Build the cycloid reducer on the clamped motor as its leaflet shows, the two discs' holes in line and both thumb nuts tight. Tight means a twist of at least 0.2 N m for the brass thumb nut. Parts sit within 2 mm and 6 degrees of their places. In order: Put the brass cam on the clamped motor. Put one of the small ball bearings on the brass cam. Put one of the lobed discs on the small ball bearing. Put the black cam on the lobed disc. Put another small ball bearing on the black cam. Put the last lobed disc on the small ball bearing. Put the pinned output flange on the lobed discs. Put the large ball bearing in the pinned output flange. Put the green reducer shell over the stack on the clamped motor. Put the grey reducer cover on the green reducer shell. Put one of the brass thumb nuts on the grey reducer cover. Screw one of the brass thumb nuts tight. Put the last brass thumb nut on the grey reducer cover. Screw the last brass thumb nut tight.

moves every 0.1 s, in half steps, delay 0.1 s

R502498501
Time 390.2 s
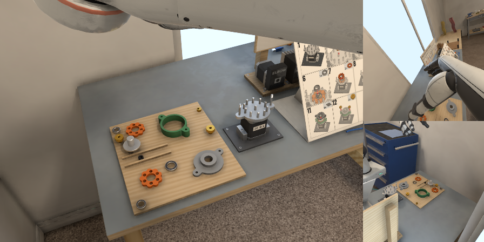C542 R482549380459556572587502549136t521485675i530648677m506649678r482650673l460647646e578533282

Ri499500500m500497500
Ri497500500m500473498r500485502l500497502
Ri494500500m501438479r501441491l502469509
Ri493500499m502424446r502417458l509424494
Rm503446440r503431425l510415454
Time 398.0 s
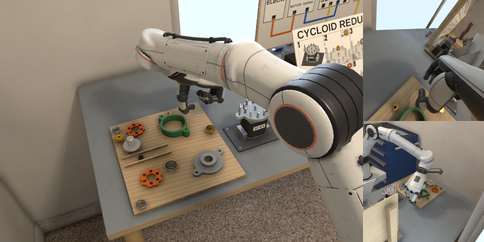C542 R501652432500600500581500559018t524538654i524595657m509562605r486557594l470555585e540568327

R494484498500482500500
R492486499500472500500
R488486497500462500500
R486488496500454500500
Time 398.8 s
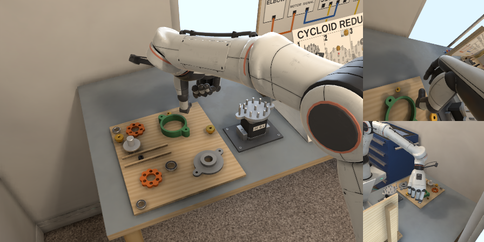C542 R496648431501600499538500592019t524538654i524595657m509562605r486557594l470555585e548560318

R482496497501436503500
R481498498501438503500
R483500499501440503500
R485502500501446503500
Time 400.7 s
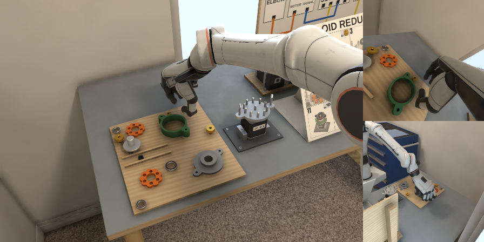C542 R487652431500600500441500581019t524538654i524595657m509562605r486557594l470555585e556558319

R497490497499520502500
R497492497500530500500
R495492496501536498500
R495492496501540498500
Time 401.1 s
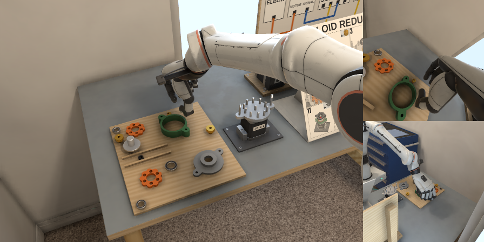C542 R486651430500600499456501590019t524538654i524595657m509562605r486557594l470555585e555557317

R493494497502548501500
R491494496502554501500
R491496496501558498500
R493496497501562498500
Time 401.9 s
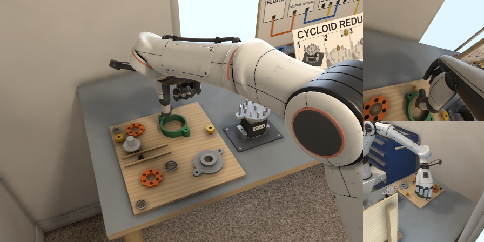C542 R482649429498600500542501591019t524538654i524595657m509562605r486557594l470555585e543562319

R491502496499564497500
R491504496497564497500
R493506495496560498500
R495508496498552499500
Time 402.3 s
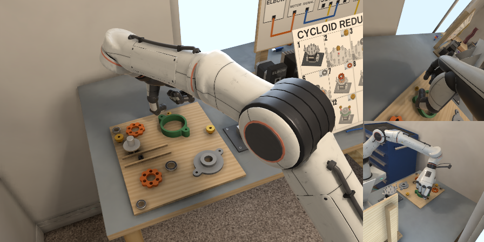C542 R480650428499600501583500556019t524538654i524595657m509562605r486557594l470555585e528578331

R497506497498542499500
R497508497498534499500
R499508497498526499500
R501508498498516499500
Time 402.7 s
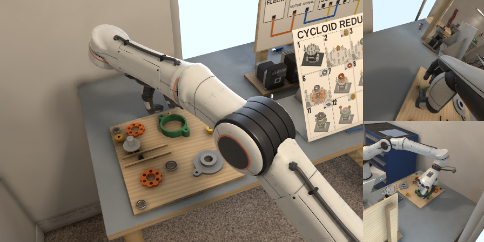C542 R479651428500600501594500534019t524538654i524595657m509562605r486557594l470555585e522587336

R501508498498510499500
hold
hold
hold
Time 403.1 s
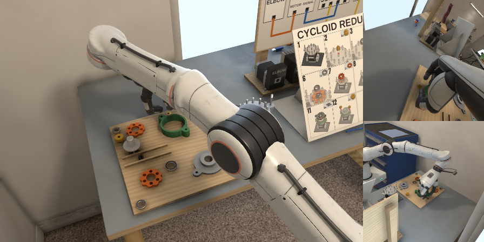C542 R478652428500600500596500528019t524538654i524595657m509562605r486557594l470555585e520593339

hold
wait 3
R503504499500498500500t501505500i500495500
R503510499500496500500t501506500i501490500
R503516499i500495500
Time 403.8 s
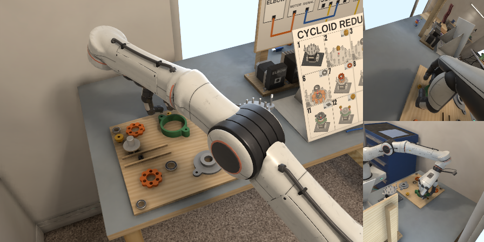C542 R478653428500600500596500529015t524541654i525592657m509561605r486557594l470555585e520593339

R500518500t500502500i501495500
R500516500i500497500
R503510499t500501500
R503502499t500503500
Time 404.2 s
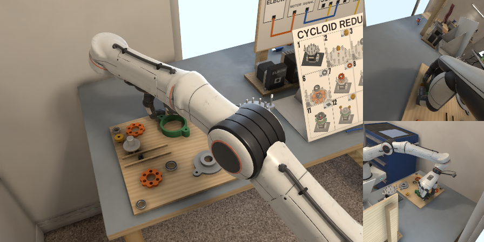C542 R478657428500600500595500530008t525544655i525586657m509561605r486557594l470555585e520593339

Rt500501500
Rt500504498i501494497m500500499r500500498l500500499
Rt501509496i502489495m500500496r500500496l500500496
Rt501514494i502486493m500500495r500500496l501500496
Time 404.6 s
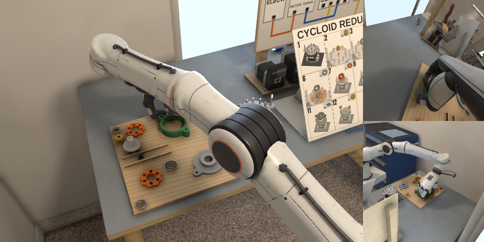C542 R478657428500600500595500530003t525548654i526582655m509561604r486557593l470555584e520593338

Rt499499502i499505502m500501502r500500502l500500502
Ri499506503m500500503r500500503l500500503
Rt499498502i499507503
Rt500502501i500499501m500500501
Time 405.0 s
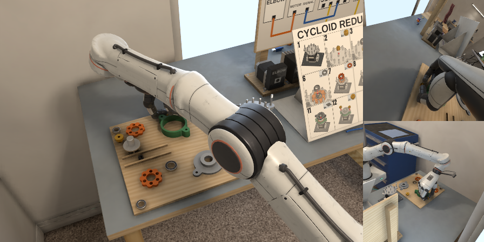C542 R478657428500600500595500530003t524549655i525585657m509561604r486557593l470555584e520593338

Rt500506500i500495500
hold
Rt500499500i501494500
Rt500500499i500498498
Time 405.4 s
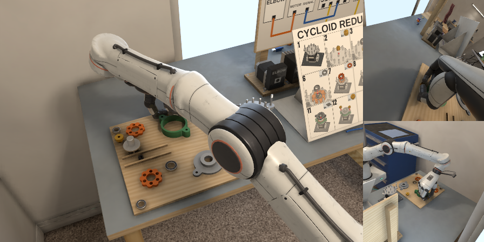C542 R478657428500600500595500530000t524552655i526581658m509561605r486557593l470555584e520593338

R503500499t501503498i501496497m500500498r500500498l501500498
Rm500500496r500500496l501501496
Rt500505498m500500495r500500496
Rm500500495r500500496l501501496
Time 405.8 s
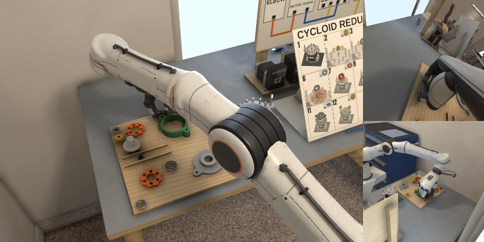C542 R478657428500600500595500530000t525552655i526580656m509562602r486557590l470556581e520592338

Rt500506498i500496499m500500495r500500496l500501497
Rt501506497m500500496r500500496l500501497
R503498499t501507497i501495498m500500496r500501496l500501497
R503492499m500500496r499501496l500501497
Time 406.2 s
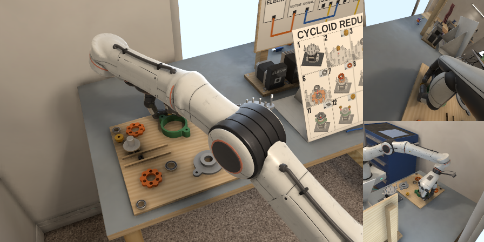C542 R478657428500600500595500530000t524552655i526580657m509562595r486557585l470557577e520593338

R503480499m500500496r499501496l500501497
R505464498m500501496r499501497l500501497
R511450496500498500500
R521436492500496500500t501505498i500497499m500502498r500502498l500501499
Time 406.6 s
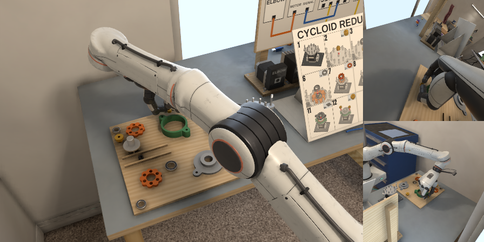C542 R479652428500600500595500530000t524552655i526580657m509562591r486558581l469559573e520592338

R533428488499494502500t501503498i500498499m500501501r500502500l501500500
R551424483500492500500t501504498m500500502r500501501l501499501
R567426476500488500500i501497498
R577434472500486500500i501496497r500501500
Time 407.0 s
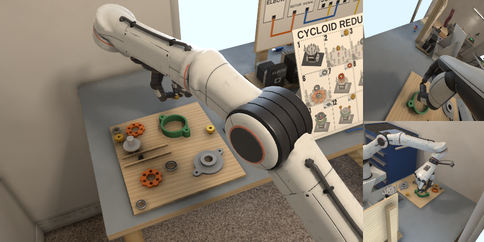C542 R487637425500600500594500535000t525553654i526581657m509563591r486560581l469558573e527581334

R584446471498484499500t501505498i501495497m500501499r500501499l500501499
R590458469499484497500i501494497m500501498r500501498
R595466467501482498500t501506497
R596476465501482498500
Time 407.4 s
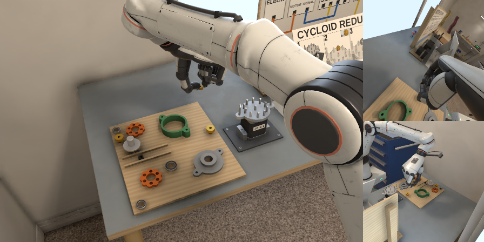C542 R506626419499600500588500547000t525553655i526581657m509564590r486561580l469559573e543563320

R595484467499482497500m500500499
R595492467499482497500
R587500470501486498500
R577508472501488498500
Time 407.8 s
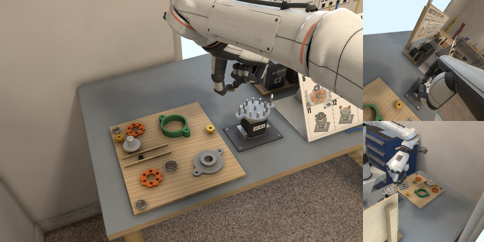C542 R526624412499600500581500559000t525553654i526581657m509564589r486561580l469559573e559552304

R564512477498488499500
R548516484499492497500
R536520487501494498500
R518518493
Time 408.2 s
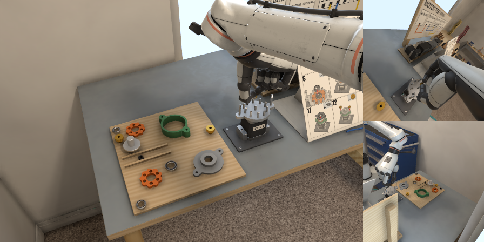C542 R539627408500600500576500565000t525553654i526581657m509564589r486561580l469559573e568549293

R509514495
R503506499
Rt500504498i500496498
Rt500502499i500498499m500499502r500500501l501500501
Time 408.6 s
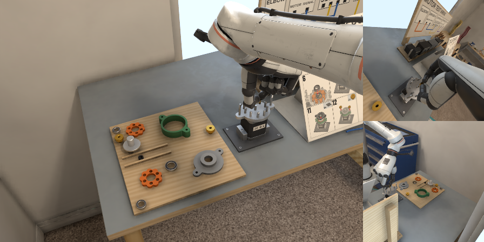C542 R540630407500600500575500566000t525553654i526581657m509564589r486561580l469559573e569549292

Rm500499503r500499502l501499502
R501500498m500499504r500499503l501499503
Rm500500503
hold
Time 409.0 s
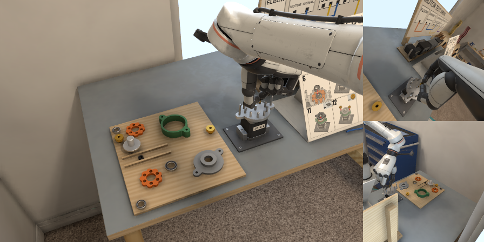C542 R540630407500600500575500566000t525553654i526581657m509563593r486560583l469558575e569549292

hold
R498502499m500500501r500499501l501499501
R496506500
R497508501
R500506500
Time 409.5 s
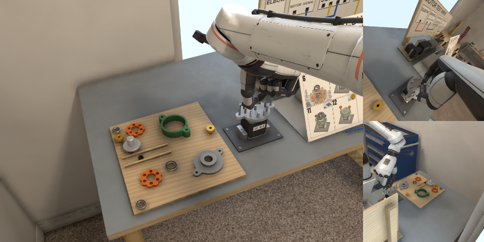C542 R540631407500600500575500566000t525553654i526581657m509563594r486559584l470557576e569549292

hold
R501500498
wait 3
R501500498
R501502498
R500502500
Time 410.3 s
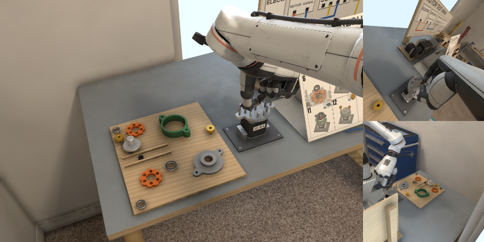C542 R540632407500600500575500566000t525553654i526581657m509563594r486559584l470557576e569549292

R500502500
R500502500
R503504499
hold
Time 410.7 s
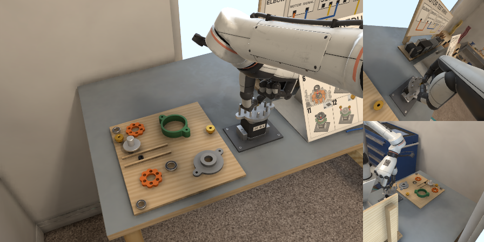C542 R539632407500600500575500566000t525553654i526581657m509563594r486559584l470557576e568549293

R503502499
R503504499
R503504499
R501506498t501503499i501497499
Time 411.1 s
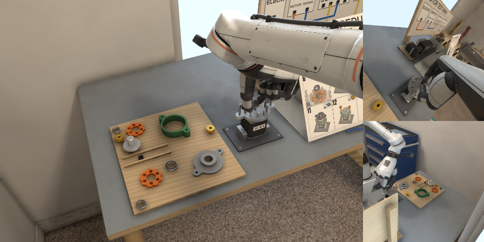C542 R540633407500600500575500566000t525553654i526581657m509563594r486559584l470557576e568549293

R501508498t501504498i501496498m500500499r499501498l500501499
Rt501505498m500500497r499501497l500501498
Rt500504498l500501498
Rr500501498
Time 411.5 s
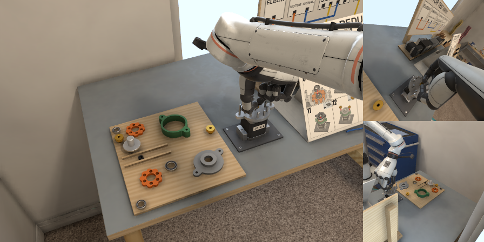C542 R540634407500600500575500566000t525553654i526581657m510563593r486560583l469558575e568549293

Rt500505498m500501498r500501498l500501499
Ri501495498l500501499
Rt501506497i501494498r500501498l500501499
hold
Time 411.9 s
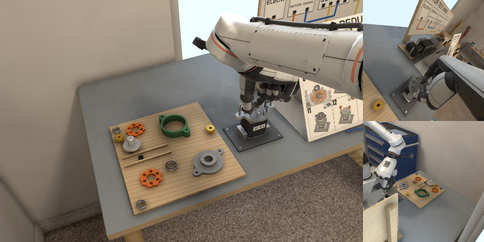C542 R540634407500600500575500566000t525553654i526581657m510564590r486560581l469559573e568549293

Rm500500499
R501502498t500505498i500496498
Rt500502499i500499499m499500500
Rt500499500i500501500m500500501
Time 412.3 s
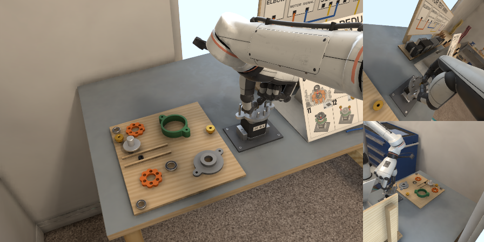C542 R540634407500600500575500566000t525553655i526581657m510564589r486561580l468560573e568549293

Rt500498500
Rt500497500i500502500
Rt500496500i500503500
Rt500493500i499507500m500499502r500499502l500499502
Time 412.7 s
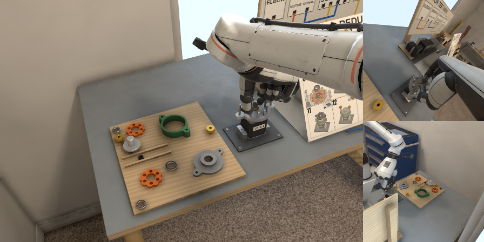C542 R540635407500600500575500566000t525552654i526582657m509564590r486561580l468560573e568549293

Rt500493501i499507500m500499508l500500504
Rt499493501m499499508r500497508l501498505
Ri499504501m499500509r500498505l502497508
R503500499m500499507
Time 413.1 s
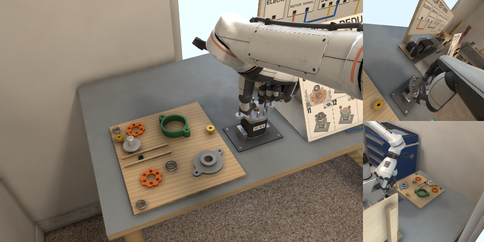C542 R539635407500600500575500566007t525547653i526587656m509563597r486559583l468559576e568549293

Rt499496502r500500503l501498504
Ri499504501m500500503l500500503
Ri498504501m500500502r500500503l500500502
Rt498497503r500500503
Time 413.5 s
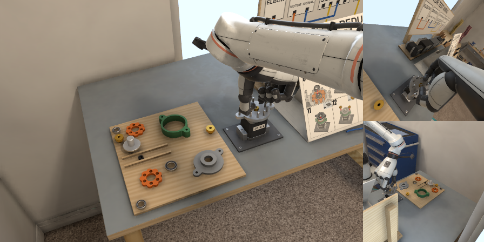C542 R539635407500600500575500566008t525545654i525587656m509562604r486558589l470556583e568549293

Rt498495503i498505502r500500503
R503494497i498506502r500500503
R500486496r500499502
R489474489t499496501
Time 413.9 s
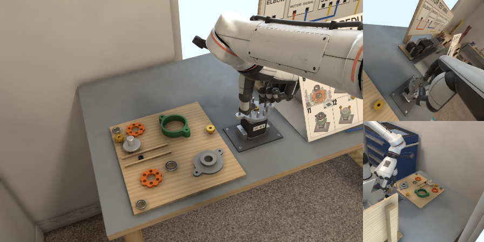C542 R539634407500600500575500566012t524543656i524592657m509562605r486558593l469556584e568549293

R478464480t501497500i499504500
R460464466t501496499i499506499
R445472455i500503499
R433480448t500498499i500500499
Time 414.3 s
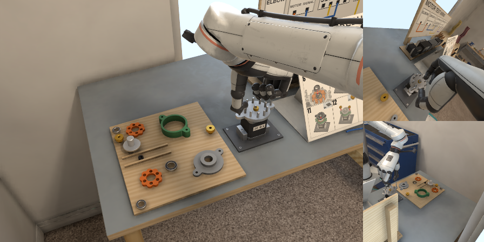C542 R533627401500600500575500566021t524538656i523598657m509562605r486557594l469556584e569549291

R423488441
R418496437
R417502434
R419508435
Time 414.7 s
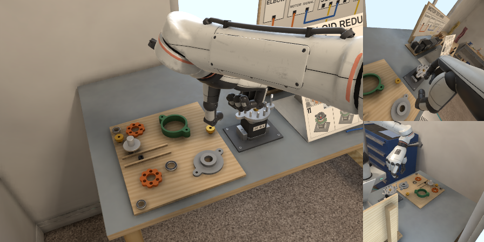C542 R514625387501600501575499566021t524537655i524597657m509562605r486557594l469556584e567549289

R419512435
R422516438
R420520438
R420524438
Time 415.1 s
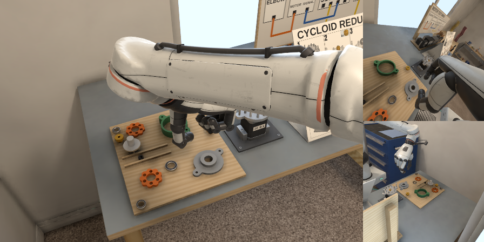C542 R499628374501600501575498566021t524537655i524597657m509562605r486557594l469556584e563549291

R420528438
R424534439
R426538440
R430544444
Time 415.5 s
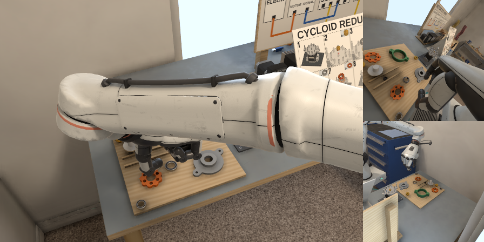C542 R482634361501600501575498566021t524537655i524597657m509562605r486557594l469556584e554551293

R438546452
R449550461
R462548471
R476544481
